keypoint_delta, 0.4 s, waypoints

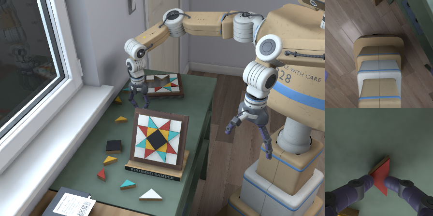R -131 871 1163, 0 100 0, 94 0 -35, 12, tips 0 -14 146, 0 14 146. L 242 657 687, 0 100 0, -66 0 75, 126, tips 0 75 146, 0 -74 147. Base. Camera 1730, -2 60 80, 100 3 0

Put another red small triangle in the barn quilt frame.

R500493501511500496489500503t500516493i500476488 L500500500500500500500500500 B500500500
